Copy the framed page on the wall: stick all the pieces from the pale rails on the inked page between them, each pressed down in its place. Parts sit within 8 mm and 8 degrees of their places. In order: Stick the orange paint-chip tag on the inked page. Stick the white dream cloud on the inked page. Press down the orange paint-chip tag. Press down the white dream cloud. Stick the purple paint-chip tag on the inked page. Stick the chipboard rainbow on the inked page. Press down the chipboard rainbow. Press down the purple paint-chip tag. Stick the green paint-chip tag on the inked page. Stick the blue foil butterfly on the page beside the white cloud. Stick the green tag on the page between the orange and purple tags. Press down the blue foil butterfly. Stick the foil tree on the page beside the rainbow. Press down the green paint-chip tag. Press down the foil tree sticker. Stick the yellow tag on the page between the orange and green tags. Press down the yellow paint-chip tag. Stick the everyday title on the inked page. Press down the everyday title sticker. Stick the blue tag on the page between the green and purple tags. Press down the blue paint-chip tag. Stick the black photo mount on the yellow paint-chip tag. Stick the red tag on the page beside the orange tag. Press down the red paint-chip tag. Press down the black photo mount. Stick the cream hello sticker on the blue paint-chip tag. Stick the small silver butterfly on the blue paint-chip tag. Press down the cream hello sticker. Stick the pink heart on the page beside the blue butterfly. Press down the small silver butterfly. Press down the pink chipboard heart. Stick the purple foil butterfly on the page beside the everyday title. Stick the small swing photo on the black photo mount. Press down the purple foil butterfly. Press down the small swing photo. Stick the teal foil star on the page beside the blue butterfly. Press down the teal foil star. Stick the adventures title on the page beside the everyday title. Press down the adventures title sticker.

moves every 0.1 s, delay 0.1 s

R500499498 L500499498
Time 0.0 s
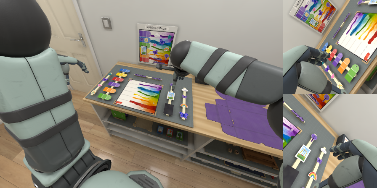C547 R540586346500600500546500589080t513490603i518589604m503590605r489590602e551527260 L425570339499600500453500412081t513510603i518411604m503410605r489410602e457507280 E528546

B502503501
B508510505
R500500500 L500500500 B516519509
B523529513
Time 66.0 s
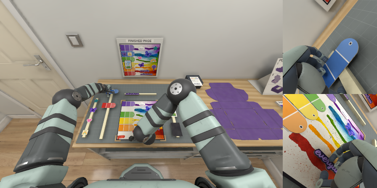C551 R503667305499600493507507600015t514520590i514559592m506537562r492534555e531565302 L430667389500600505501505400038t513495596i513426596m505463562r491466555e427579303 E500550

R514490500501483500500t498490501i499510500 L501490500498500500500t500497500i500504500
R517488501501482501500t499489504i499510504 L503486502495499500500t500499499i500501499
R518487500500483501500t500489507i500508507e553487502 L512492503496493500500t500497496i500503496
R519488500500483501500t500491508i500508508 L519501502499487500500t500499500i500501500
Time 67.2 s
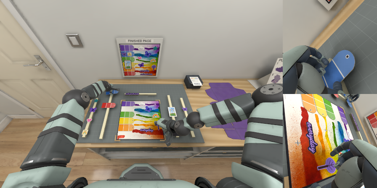C551 R528658307501600497432503574044t512501600i513578601m506537562r492534555e597560287 L434666391500600500514500401026t513488591i513435592m505463562r491466556e434581305 E500550

R521500501500482500500 Lt501489498i502511497r500500497
R521500501501482500500e520502480
R521500501501482501500 L499497498m500500497r500500498
R522500501500482501500 L501493497r500500498
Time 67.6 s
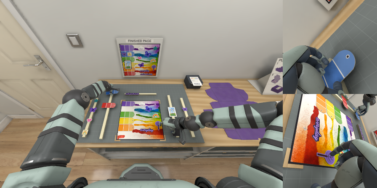C551 R537659308501600498417501556044t512501600i513578601m506537562r492534555e604560280 L435666391500600500514500401026t513487591i514435592m505463559r491466553e434581305 E500550

R522499501500483500500 L506489492500501500500
R522499500501483500500 L512487485500502500500t500489497m500500497r500500498
R521499500501483500500 L522490474501503500500
R521499500501482500500 L532495464500503500500r500499498
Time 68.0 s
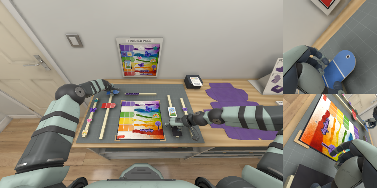C551 R547659308500600499405500532044t512501600i513578601m506537562r492534555e609559273 L439662386500600500512500401026t514487591i514435592m505463556r491466551e432573304 E500550

R516500500500482500500 L535498460500503500500i501511496m500500498r500499498e501476497
R511500500500484500500 L536499460500503500500e501482497
R505500500500490500500 L535500460499503500500
L535500460499503500500m500499499r500499499
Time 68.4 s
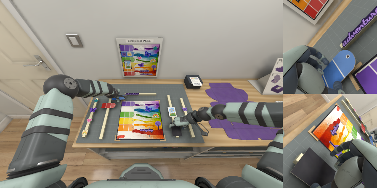C551 R553659309500600500400500508044t512501600i513578601m506537562r492534555e608558274 L454662370500600501508501400026t514487591i514435592m505463554r491465549e432562303 E500550

L535504460500503500500
L533508462500503500500
L525509470499503500500
R499499499 L516508480499503500500
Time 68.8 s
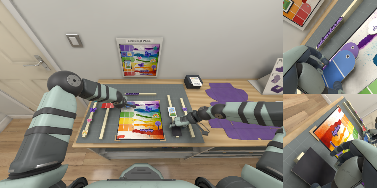C551 R553659309500600500400500506044t512501600i513578601m506537562r492534555e607557275 L468664354499600500503500400026t514487591i513435592m505462553r491464548e437558303 E500550

L508505490
hold
L499500499
hold
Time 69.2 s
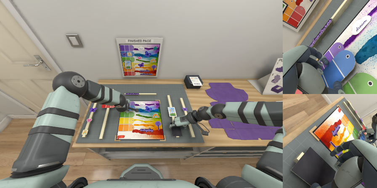C551 R553659309500600500400500506044t512501600i513578601m506537562r492534555e607557275 L472666350499600500501500400026t514487591i513435592m505462553r491464548e440559303 E500550

L499499499
hold
L499499500
R498499499 L498500501
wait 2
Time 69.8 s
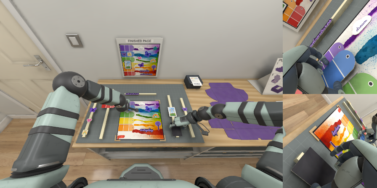C551 R553659309500600500400500506044t512501600i513578601m506537562r492534555e607557275 L471666350499600500501500400026t514487591i513435592m505462553r491464548e440559303 E500550

hold
R502506499 L499503499501502499500
R503513500 L498507500
R502515500 L497509500500502500500
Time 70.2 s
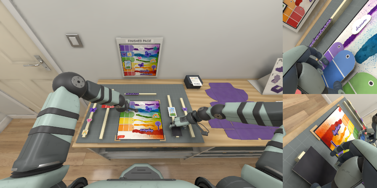C551 R554661309500600500400500506044t512501600i513578601m506537562r492534555e607558275 L471667351500600500499500400026t514487591i513435592m505462553r491464548e440560304 E500550

R500513500500502500500 L498508500t500492498i501509497r500499499
R499507499500515500500 Lt500497499i500503499r500500499
R499501498501530500500e518511479 L500499498t500501500i500499500r500501500
R499499498501542499500 L500498498t499501500r500501501
